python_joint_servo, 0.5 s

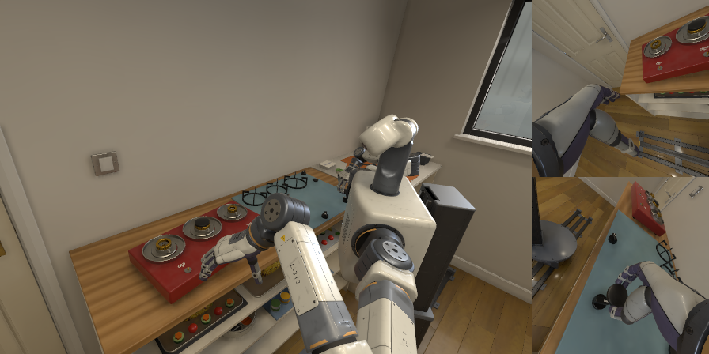R joints 86 134 -101 78 131 -87 -107, 65 -669 81, -1 0 -100, 70 72 -1, 43, tips 15 17 124, 24 75 125, 6 75 125, -10 41 57, -22 42 51. L joints 104 82 -69 136 87 -91 53, 400 301 292, 0 0 -100, -100 0 0, 96, tips 15 12 123, 21 -106 124, 4 -106 125, -13 -107 122, -28 -104 102. Torso joints 694. Base. Camera 255 729 754, 18 -89 -42, -97 -22 6
right.servo_j([1.501, 2.337, -1.763, 1.367, 2.292, -1.517, -1.875])
right.gripper.move(0.043)
right.move_thumb(0.015, 0.017, 0.124)
right.move_index(0.024, 0.075, 0.125)
right.move_middle(0.006, 0.075, 0.125)
right.move_ring(-0.010, 0.041, 0.057)
right.move_little(-0.022, 0.042, 0.051)
left.servo_j([1.821, 1.433, -1.207, 2.369, 1.513, -1.590, 0.927])
left.gripper.move(0.096)
left.move_thumb(0.015, 0.012, 0.123)
left.move_index(0.021, -0.106, 0.124)
left.move_middle(0.004, -0.106, 0.125)
left.move_ring(-0.013, -0.107, 0.122)
left.move_little(-0.028, -0.104, 0.102)
torso.move(0.694)
base.move(0.000, 0.000, 0.000)

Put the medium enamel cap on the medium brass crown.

right.servo_j([1.442, 2.390, -1.703, 1.822, 2.272, -1.231, -1.508])
right.gripper.move(0.028)
right.move_thumb(0.016, 0.036, 0.120)
right.move_index(0.023, 0.064, 0.123)
right.move_middle(0.006, 0.065, 0.123)
right.move_ring(-0.010, 0.042, 0.056)
right.move_little(-0.021, 0.041, 0.051)
left.servo_j([1.823, 1.431, -1.205, 2.367, 1.515, -1.592, 0.927])
torso.move(0.693)
